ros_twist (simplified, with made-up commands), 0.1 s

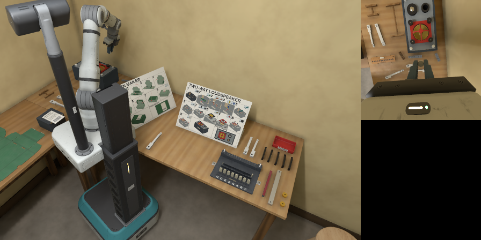R 485 -417 1115, 31 8 -95, 24 -97 -1, 15. Base. Camera -963 472 2012, 48 -56 -68, -73 -69 5

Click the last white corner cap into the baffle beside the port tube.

twist: {linear: {x: 0.000, y: 0.000, z: 0.000}, angular: {x: 0.00, y: 0.00, z: 0.00}}
gripper: {position: 0.000}
cmd_vel: {linear: {x: 0.109, y: 0.006}, angular: {z: -0.09}}
